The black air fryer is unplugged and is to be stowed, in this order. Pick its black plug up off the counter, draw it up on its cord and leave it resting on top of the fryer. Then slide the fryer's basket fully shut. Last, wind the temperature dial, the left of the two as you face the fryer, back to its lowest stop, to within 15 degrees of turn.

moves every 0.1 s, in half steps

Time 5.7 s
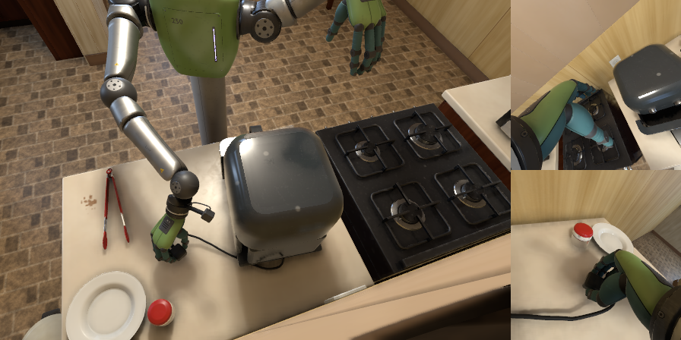C559 R456709302512597480436492423030t516523624i521568626m504568626r487562622l472562609e413650397 L555597383500600500464500593096t515512623i521394624m504394625r487393622l472396602e587583472

R503470490483480508500e467502499
R506466487479476509500e465502499
R506470485479474509500e467502499
R506476485477474509500e470498500
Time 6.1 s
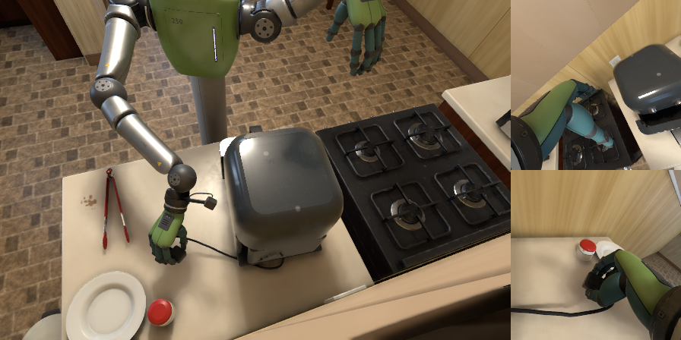C559 R458702299509594469452477416030t516523624i521568626m504568626r487562622l472562609e406650397 L555597383500600500464500593096t515512623i521394624m504394625r487393622l472396602e587583472

R508482483477472509500t500528491r500498499
R507486481477472509500
R509486480477472509500
R509488480477472509500
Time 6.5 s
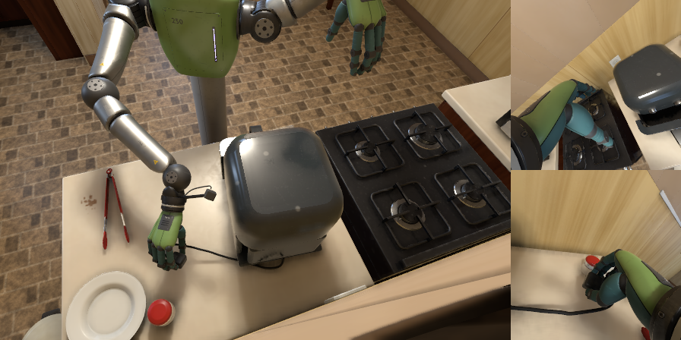C559 R459698295511589455472459413030t516523624i521568625m504568626r487561621l472562609e400650397 L555597383500600500464500593096t515512623i521394624m504394625r487393622l472396602e587583472

R509490480479474507500
R507490481479474507500
R507490479477472507500
R509488479477472507500
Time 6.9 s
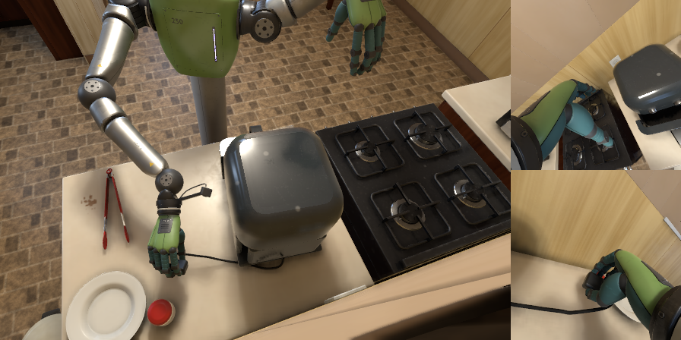C559 R462696290516581444493444418030t516523624i521568625m504568626r487561621l472562609e398652397 L555597383500600500464500593096t515512623i521394624m504394625r487393622l472396602e587583472

R511488476479472505500
R512486474478472503500
R514484472478470501500
R516486471480472501500
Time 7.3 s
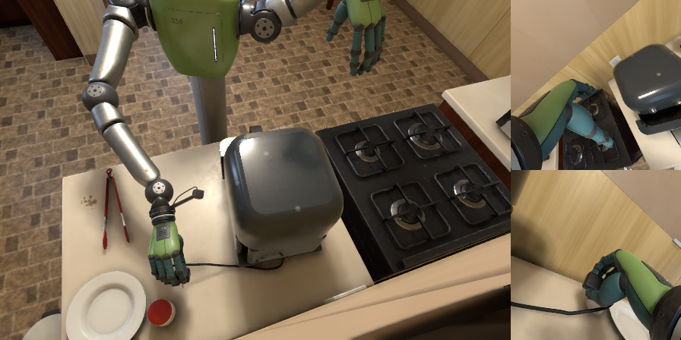C559 R465692284527572436513431429030t516523624i521568625m504568626r487561621l472562609e399656398 L555597383500600500464500593096t515512623i521394624m504394625r487393622l472396602e587583472

R511492480486480500500
R505498489492488499500t499528491
R507488491492492499500
R507488489492492499500
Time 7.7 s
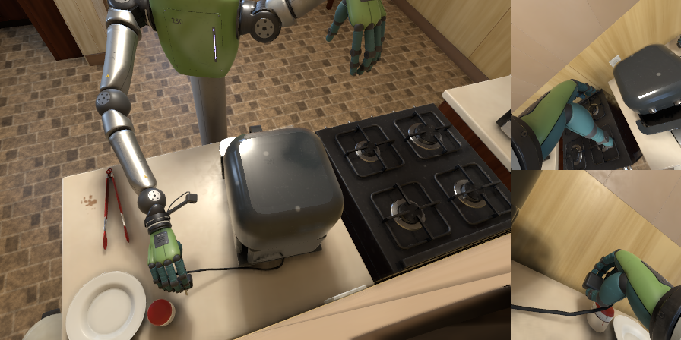C559 R468690280535567434520426436030t515523624i521568625m504568626r487561621l472562609e405664400 L555597383500600500464500593096t515512623i521394624m504394625r487393622l472396602e587583472

R501500492496492501500
R495508493498494500500
R499502494496496501500
hold
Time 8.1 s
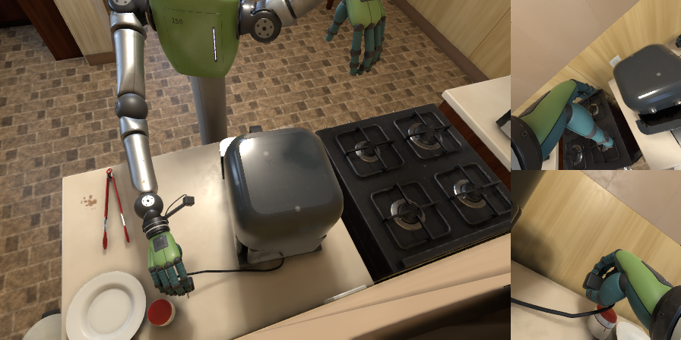C559 R468691279538565434524424439030t514523624i521568625m504568626r487561621l472562609e415671403 L555597383500600500464500593096t515512623i521394624m504394625r487393622l472396602e587583472

R498498500498500498500
R498498500
hold
hold
